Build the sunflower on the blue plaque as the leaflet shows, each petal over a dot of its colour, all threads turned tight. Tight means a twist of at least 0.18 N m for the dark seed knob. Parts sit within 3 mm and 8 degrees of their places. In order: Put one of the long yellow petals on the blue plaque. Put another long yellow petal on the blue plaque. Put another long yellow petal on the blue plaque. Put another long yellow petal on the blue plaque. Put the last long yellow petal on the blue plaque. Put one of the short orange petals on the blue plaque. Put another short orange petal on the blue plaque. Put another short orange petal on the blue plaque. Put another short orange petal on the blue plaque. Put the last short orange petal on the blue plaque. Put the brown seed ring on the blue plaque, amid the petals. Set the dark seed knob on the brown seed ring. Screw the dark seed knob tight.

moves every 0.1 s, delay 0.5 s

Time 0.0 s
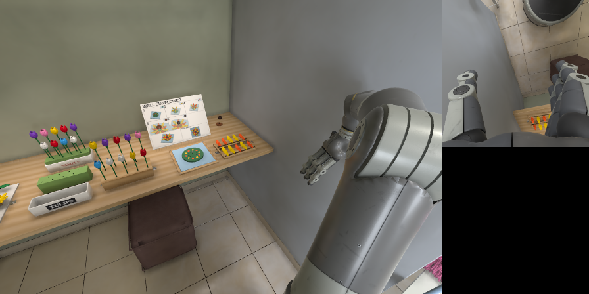C537 R607630378500600500401500487152t500408676i530590678m500590678r470590678e558538295

hold
Ri500503499r500503499
Ri500513494r500513494
Ri500520490r500520490
Ri500528483r500528483
Ri500522485r500522485
Ri500512491r500512491
Ri500506495r500506495
Ri500503497r500503497
Rt500501500m500499500
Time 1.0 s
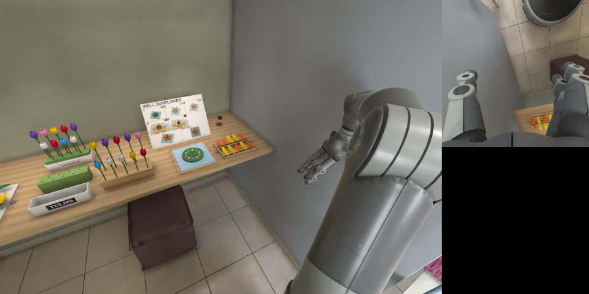C537 R607630378500600500401500487152t500408676i530606671m500590678r470606671e558538295

R494500499500499500500t500509500m500491500
R484500499500498500500t500512500m500488500
R468499498500496500500t500511499m500489499
R451499497500493500500t500509499m500490499
R440500495500492500500t500508500m500489500
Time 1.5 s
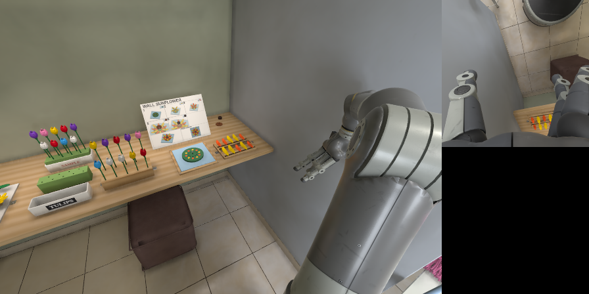C537 R607630378500600500401500487152t500407676i530623658m500590678r470623658e558538295

R434500495499492500500t500507500m500488500
R434499495499491501500t500507500m500488500
R434500495499491501500t500507500m500488500
R434500495500491501500t500507500m500488500
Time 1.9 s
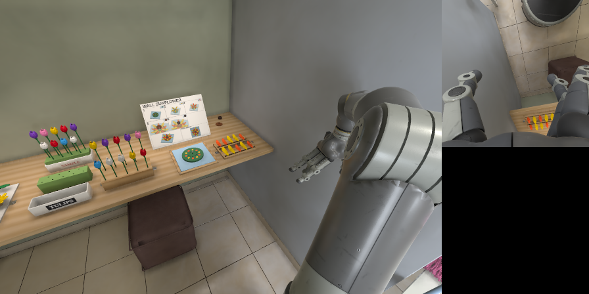C537 R599630377500600500401500484136t500418676i530621660m500578678r470621660e554537292

R434500496500491501500t500508500m500488500
R434499496499491501500t500509500m500488498
R434500495499491501500t500510499m500488492
R434502495500491501500t500510500m500488487
